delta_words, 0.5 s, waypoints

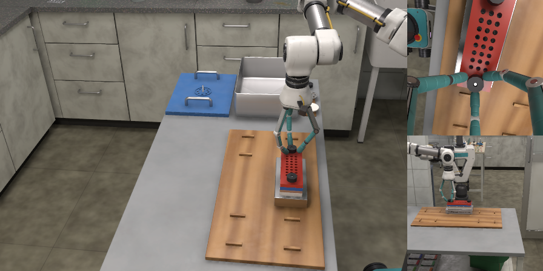R 214 789 1097, 0 100 0, -90 0 44, 27, tips 0 -20 199, 18 10 200, -17 10 200. Camera 889, -2 56 83, 100 4 0

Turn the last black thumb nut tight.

R away 1 ccw 79 open 5t500497501i501501500m498501500
